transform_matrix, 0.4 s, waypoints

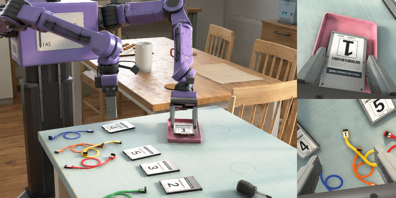R 615 4 121, 3 6 -100, 92 -39 1, 91. L 635 274 29, 63 -38 -68, -51 -86 1, 69. Camera 1819 -541 598, -83 47 -32, 49 87 2
right matrix: 0.392 0.920 0.031 0.615 0.918 -0.393 0.060 0.004 0.067 0.005 -0.998 0.121; gripper: 0.091
left matrix: 0.587 -0.514 0.625 0.635 -0.343 -0.858 -0.383 0.274 0.733 0.010 -0.680 0.029; gripper: 0.069

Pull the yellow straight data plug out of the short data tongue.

right matrix: 0.392 0.920 0.030 0.614 0.918 -0.393 0.060 0.003 0.066 0.004 -0.998 0.144; gripper: 0.094
left matrix: 0.587 -0.513 0.626 0.635 -0.343 -0.859 -0.381 0.274 0.733 0.009 -0.680 0.022; gripper: 0.059
